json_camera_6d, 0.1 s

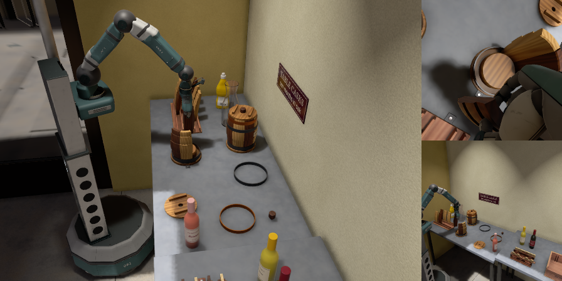R -120 -154 1857, -7 29 95, -1 96 -29, 10, tips 18 28 108, 18 60 107, 6 46 63. Base. Camera 1169, 1 -81 -58
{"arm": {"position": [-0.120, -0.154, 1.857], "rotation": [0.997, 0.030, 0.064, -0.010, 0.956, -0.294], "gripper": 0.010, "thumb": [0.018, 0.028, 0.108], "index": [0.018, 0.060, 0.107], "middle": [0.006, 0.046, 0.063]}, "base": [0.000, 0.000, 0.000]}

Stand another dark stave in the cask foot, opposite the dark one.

{"arm": {"position": [-0.109, -0.132, 1.827], "rotation": [0.976, 0.179, -0.128, -0.209, 0.936, -0.282], "gripper": 0.000, "thumb": [0.017, 0.032, 0.105], "index": [0.019, 0.056, 0.105], "middle": [0.006, 0.045, 0.063]}, "base": [0.000, 0.000, 0.000]}
